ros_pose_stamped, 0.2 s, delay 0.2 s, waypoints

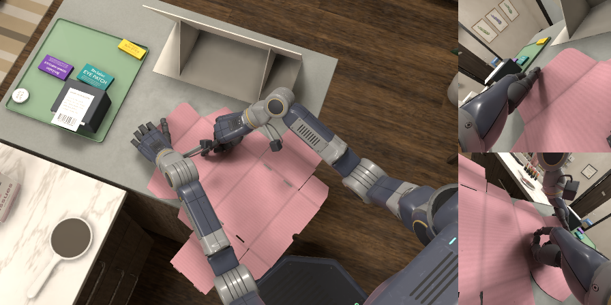R 583 -60 882, 8 18 -98, 43 88 20, 0, tips 33 78 94, 29 110 122, 6 40 64, -10 37 58, -22 37 54. L 702 84 882, 25 -1 -97, -97 4 -25, 0, tips 65 -96 80, 23 -80 105, 5 -84 111, -13 -78 106, -32 -69 92. Base. Camera 227 223 2096, 26 -22 -94, -64 -77 0
right_pose: {position: {x: 0.5825, y: -0.0603, z: 0.8819}, orientation: {x: 0.225, y: 0.969, z: 0.099, w: 0.020}}
right_gripper: {position: 0.0000}
right_thumb: {thumb_x: 0.0331, thumb_y: 0.0779, thumb_z: 0.0941}
right_index: {index_x: 0.0287, index_y: 0.1096, index_z: 0.1215}
right_middle: {middle_x: 0.0057, middle_y: 0.0402, middle_z: 0.0642}
right_ring: {ring_x: -0.0097, ring_y: 0.0372, ring_z: 0.0584}
right_little: {little_x: -0.0220, little_y: 0.0374, little_z: 0.0541}
left_pose: {position: {x: 0.7016, y: 0.0842, z: 0.8822}, orientation: {x: -0.689, y: 0.714, z: -0.088, w: 0.087}}
left_gripper: {position: 0.0000}
left_thumb: {thumb_x: 0.0646, thumb_y: -0.0956, thumb_z: 0.0801}
left_index: {index_x: 0.0231, index_y: -0.0804, index_z: 0.1048}
left_middle: {middle_x: 0.0048, middle_y: -0.0838, middle_z: 0.1108}
left_ring: {ring_x: -0.0134, ring_y: -0.0782, ring_z: 0.1059}
left_little: {little_x: -0.0320, little_y: -0.0690, little_z: 0.0915}
base: {forward: 0.0000, left: 0.0000, turn_left: 0.000}

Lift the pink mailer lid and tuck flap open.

right_pose: {position: {x: 0.5827, y: -0.0638, z: 0.8664}, orientation: {x: 0.238, y: 0.969, z: 0.069, w: 0.016}}
right_index: {index_x: 0.0227, index_y: 0.0910, index_z: 0.1264}
right_middle: {middle_x: 0.0052, middle_y: 0.0403, middle_z: 0.0651}
right_ring: {ring_x: -0.0097, ring_y: 0.0372, ring_z: 0.0582}
right_little: {little_x: -0.0218, little_y: 0.0375, little_z: 0.0541}
left_pose: {position: {x: 0.6593, y: 0.0805, z: 0.9122}, orientation: {x: -0.689, y: 0.714, z: -0.087, w: 0.086}}
left_thumb: {thumb_x: 0.0641, thumb_y: -0.0958, thumb_z: 0.0793}
left_index: {index_x: 0.0232, index_y: -0.0808, index_z: 0.1053}
left_middle: {middle_x: 0.0048, middle_y: -0.0840, middle_z: 0.1108}
left_ring: {ring_x: -0.0134, ring_y: -0.0789, ring_z: 0.1053}
left_little: {little_x: -0.0321, little_y: -0.0689, little_z: 0.0916}
base: {forward: 0.0000, left: 0.0005, turn_left: 0.000}
